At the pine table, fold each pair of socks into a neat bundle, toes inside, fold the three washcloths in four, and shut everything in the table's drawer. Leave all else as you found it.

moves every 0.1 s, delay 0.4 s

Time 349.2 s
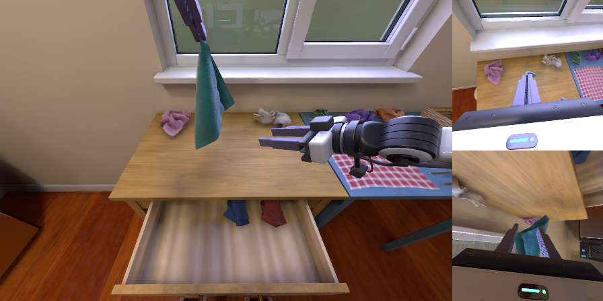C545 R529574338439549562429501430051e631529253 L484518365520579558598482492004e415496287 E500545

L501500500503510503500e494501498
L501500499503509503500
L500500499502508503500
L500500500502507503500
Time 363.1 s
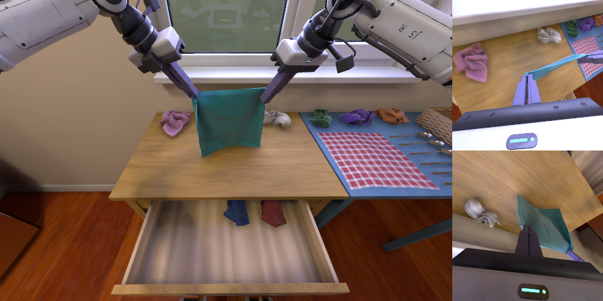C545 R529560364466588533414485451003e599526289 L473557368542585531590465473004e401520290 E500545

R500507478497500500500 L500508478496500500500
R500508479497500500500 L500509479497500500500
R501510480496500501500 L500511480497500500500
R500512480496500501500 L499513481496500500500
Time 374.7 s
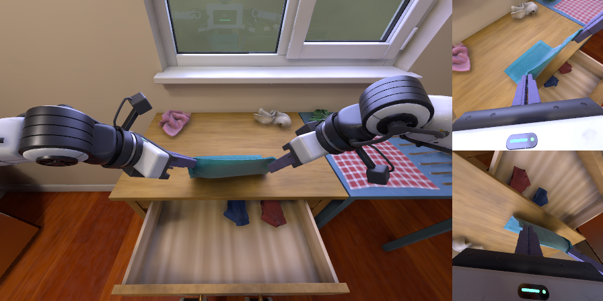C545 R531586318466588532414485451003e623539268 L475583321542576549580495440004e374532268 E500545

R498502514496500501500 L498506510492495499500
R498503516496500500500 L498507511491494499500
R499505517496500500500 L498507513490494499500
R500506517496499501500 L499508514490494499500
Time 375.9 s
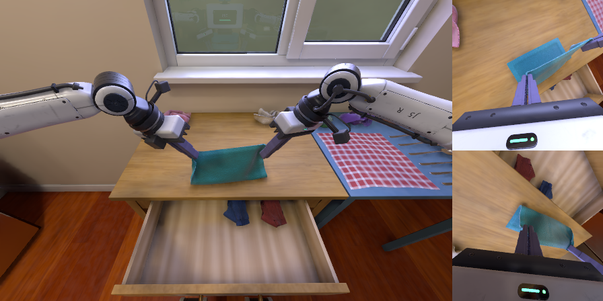C545 R530593337464592515415475453003e613542280 L474592337537589525590472467004e384533280 E500545

R500514515496500501500 L499514515491494500500
R500514514496500500500 L500514514491494500500
R500513513496500500500 L500514513492494499500
R500513512497500500500 L499514512493495499500
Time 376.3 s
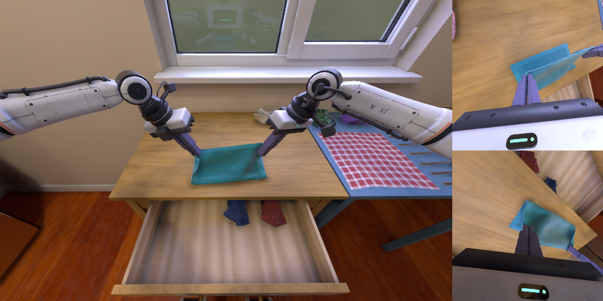C545 R530599345464593509416471455003e607544285 L474598345537592513592466481004e391534286 E500545

R501513509 L499513510495496500500
R501513508499500500500 L500513508497498500500
R500512507 L500511507498498500500
R500510505 L499510505
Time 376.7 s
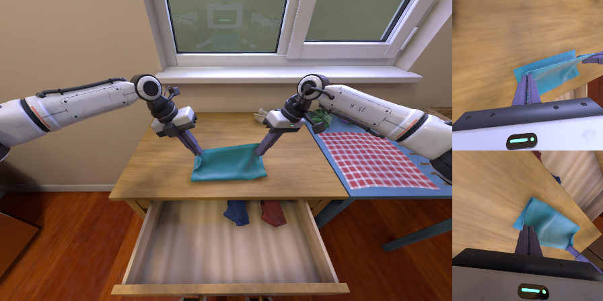C545 R530605351463593502416468456003e600546289 L474604351537593504593463494004e399538291 E500545

R501505503 L500506503
R501501501
hold
hold
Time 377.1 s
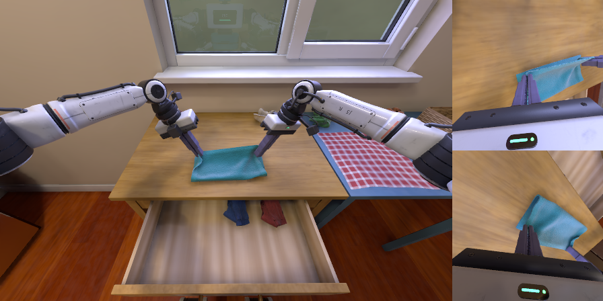C545 R530611354463593500416467456003e596549291 L474610354538593500593462499004e404541293 E500545

hold
hold
L499499500
hold
L499500500
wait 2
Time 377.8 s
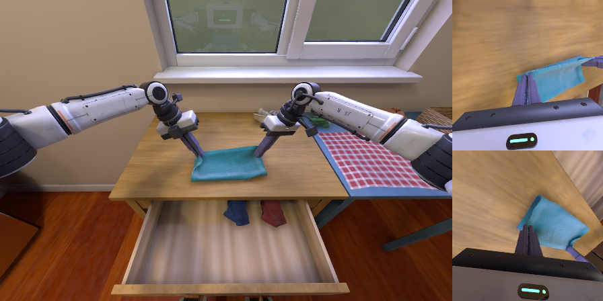C545 R530612355463593501416467456003e596549291 L474611355537593501593463499004e404542294 E500545

R500499496499500501500 L500501501499499500500
R500499492
R501500491 L501501500
R501501492 L501502500499499500500
R501504494 L500503501
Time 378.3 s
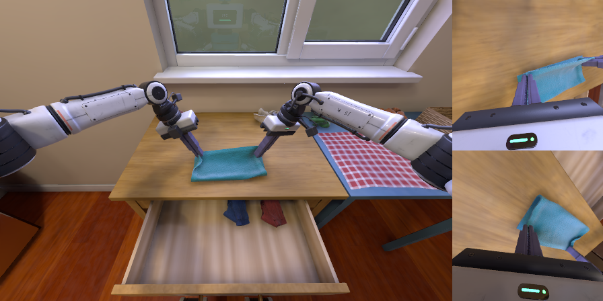C545 R530611354463593501416467456003e596549291 L473611355538593501593462499004e404542294 E500545

R501507495 L500503501
hold
hold
R501500500499500500500
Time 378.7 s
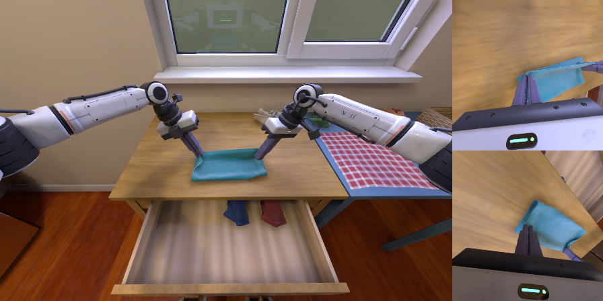C545 R530612351462593500417466456003e599550289 L474612355538593500593462500004e405542294 E500545

hold
hold
hold
R500500500500500500510 L500500500500500500510
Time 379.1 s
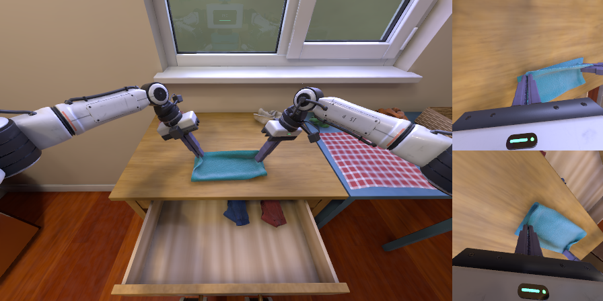C545 R530613350462593500417466457003e600551289 L474612355538593500593462500004e405543294 E500545

R501499501500500500518 L500499500500500500517
R501498502e500494501 L499498500500500501500
R502497503500501500517e500494501 L498497500500500501518
R503495505500502500500 L498495500
R505494507499502500500 L494494501
R506493510499502500500 L490493501
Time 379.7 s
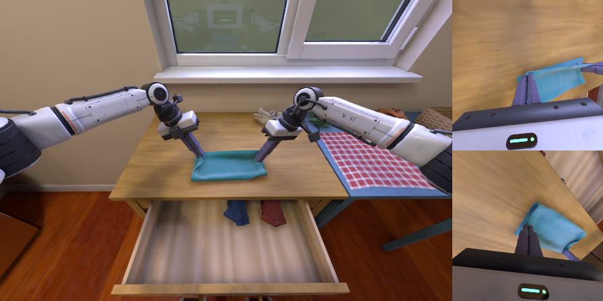C545 R530613350462593500417466456005e599550289 L474612355538593500593462500004e405543294 E500545

R508492511499503500505 L487492501500500500505
R508490509499504499500 L488490501e494492498
R508489505499504498504 L490489500500500502504
R507486500498506496500 L490487497500500504500
